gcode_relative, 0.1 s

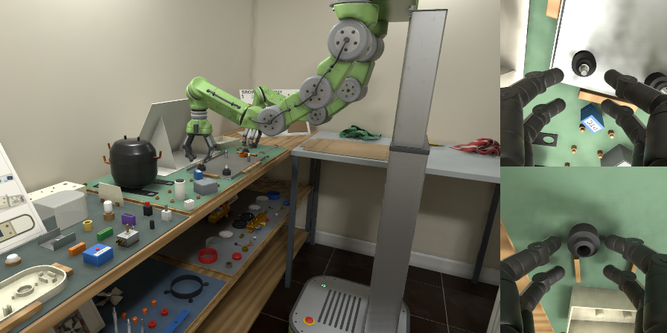R 601 -272 852, 21 0 -98, 0 100 0, 44, tips 18 -30 147, 18 30 147, -18 30 147, -18 -30 147. L 599 201 893, 0 0 -100, -97 -26 0, 40, tips 18 28 147, 18 -28 147, -18 -28 147, -18 28 147. Base. Camera -93 1272 1248, 39 -87 -29, -91 -42 2

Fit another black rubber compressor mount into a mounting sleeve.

T1 G91 G1 X0.0 Y0.0 Z0.0 A0.0 B0.0 C0.0 S37.3
T1 M100 (thumb) 0.0 4.4 -0.2
T1 M100 (index) 0.0 -6.4 -0.1
T1 M100 (middle) 0.0 -6.4 -0.1
T1 M100 (ring) 0.0 6.4 -0.1
